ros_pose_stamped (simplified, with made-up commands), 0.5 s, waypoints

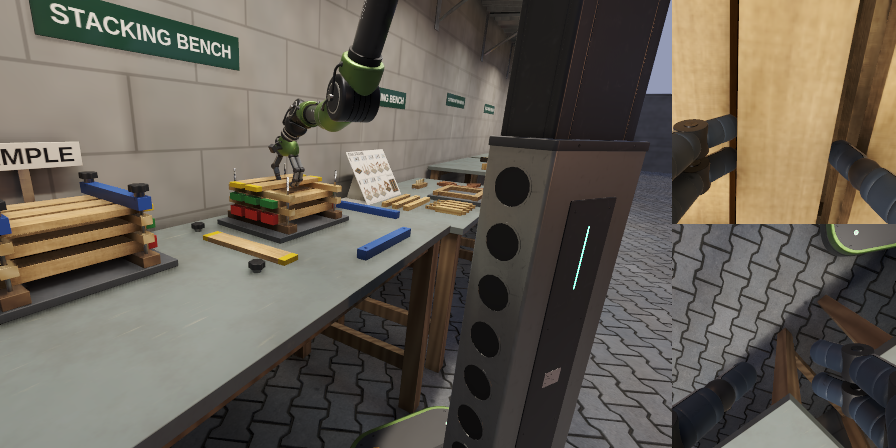R 295 -476 257, 0 0 -100, 9 100 0, 34, tips 0 -26 146, 12 25 147, -12 25 147. L 666 240 152, 1 0 -100, 88 47 1, 55, tips 0 36 145, 12 -36 146, -12 -36 146. Base. Camera -494 616 354, 86 -42 -28, -43 -90 4
right_pose: {position: {x: 0.2947, y: -0.4758, z: 0.2570}, orientation: {x: 0.043, y: 0.999, z: 0.002, w: 0.001}}
right_gripper: {position: 0.0343}
right_thumb: {thumb_x: 0.0000, thumb_y: -0.0263, thumb_z: 0.1459}
right_index: {index_x: 0.0115, index_y: 0.0252, index_z: 0.1469}
right_middle: {middle_x: -0.0115, middle_y: 0.0251, middle_z: 0.1465}
left_pose: {position: {x: 0.6664, y: 0.2401, z: 0.1520}, orientation: {x: 0.515, y: 0.857, z: 0.003, w: 0.001}}
left_gripper: {position: 0.0551}
left_thumb: {thumb_x: 0.0000, thumb_y: 0.0364, thumb_z: 0.1448}
left_index: {index_x: 0.0115, index_y: -0.0358, index_z: 0.1463}
left_middle: {middle_x: -0.0115, middle_y: -0.0358, middle_z: 0.1464}
base: {forward: 0.0000, left: 0.0000, turn_left: 0.000}

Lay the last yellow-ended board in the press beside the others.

right_pose: {position: {x: 0.2942, y: -0.4759, z: 0.2572}, orientation: {x: 0.043, y: 0.999, z: 0.002, w: 0.001}}
right_gripper: {position: 0.0345}
right_thumb: {thumb_x: 0.0000, thumb_y: -0.0268, thumb_z: 0.1459}
right_index: {index_x: 0.0115, index_y: 0.0253, index_z: 0.1468}
right_middle: {middle_x: -0.0115, middle_y: 0.0248, middle_z: 0.1464}
left_pose: {position: {x: 0.6685, y: 0.2412, z: 0.1586}, orientation: {x: 0.513, y: 0.854, z: 0.072, w: 0.041}}
left_gripper: {position: 0.0555}
left_thumb: {thumb_x: 0.0000, thumb_y: 0.0362, thumb_z: 0.1449}
left_index: {index_x: 0.0115, index_y: -0.0357, index_z: 0.1463}
left_middle: {middle_x: -0.0115, middle_y: -0.0357, middle_z: 0.1465}
base: {forward: 0.0001, left: 0.0001, turn_left: 0.000}
